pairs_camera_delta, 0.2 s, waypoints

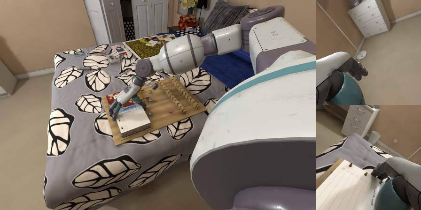R -150 41 745, -1 74 68, -90 29 -33, 119, tips 22 -26 145, 29 141 148, 6 140 150. L -712 202 115, 0 71 71, 87 35 -35, 119, tips 22 14 152, 30 -130 154, 6 -130 154. Base. Head -60 45. Camera 1298, 0 -71 -71

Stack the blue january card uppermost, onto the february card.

R: position x=+1 y=+2 z=+2 rotation rx=+0.1 ry=+0.3 rz=-0.2 thumb thumb_x=-1 thumb_y=+1 thumb_z=+1 index index_x=+0 index_y=-2 index_z=+1 middle middle_x=+0 middle_y=-2 middle_z=+1 | L: position x=+0 y=+0 z=-1 | base forward=+0 left=+0 turn_left=+0.0 | head pan=+0.1 tilt=+0.0
